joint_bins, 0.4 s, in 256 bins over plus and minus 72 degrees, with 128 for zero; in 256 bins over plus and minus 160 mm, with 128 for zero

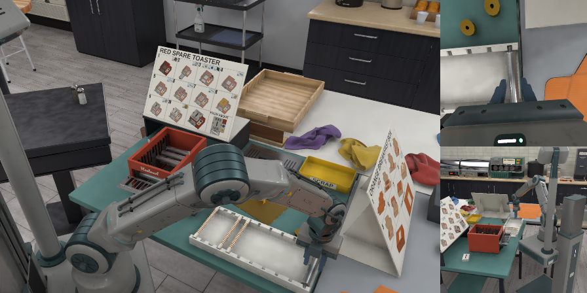R joints 31 46 28 91 -26 50 -34, 612 -116 47, 0 0 -100, 65 -76 0, 32. Torso joints 440. Base. Camera 136 -634 913, 28 77 -58, 94 -35 0

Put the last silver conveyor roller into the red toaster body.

127 130 127 128 127 126 129 73 128 128 128 128
